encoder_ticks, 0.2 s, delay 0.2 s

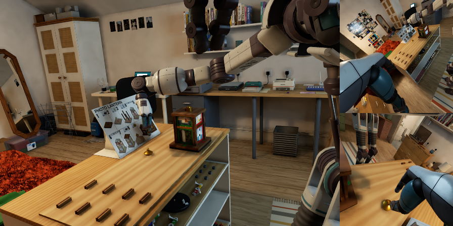R joints 57 53 -47 61 102 -94 -104, 645 -506 139, -1 1 -100, -23 97 1, 17, tips 22 31 154, 23 83 155, 9 55 93. L joints 90 127 -56 135 133 -72 -33, 247 454 572, 0 1 -100, -71 70 0, 119, tips 22 14 152, 30 -130 154, 6 -130 154. Torso joints 557. Base. Camera 294 758 568, 17 -95 -25, -98 -16 -8
2697,2653,1516,2740,3210,978,865,17,22,31,154,23,83,155,9,55,93,3070,3494,1416,3586,3558,1226,1677,119,22,14,152,30,-130,154,6,-130,154,557,0,0,2048

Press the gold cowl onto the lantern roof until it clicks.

2688,2610,1515,2681,3185,1022,847,14,22,34,153,23,83,155,9,54,93,3071,3495,1415,3586,3559,1225,1676,119,22,14,152,30,-130,154,6,-130,154,556,0,0,2048
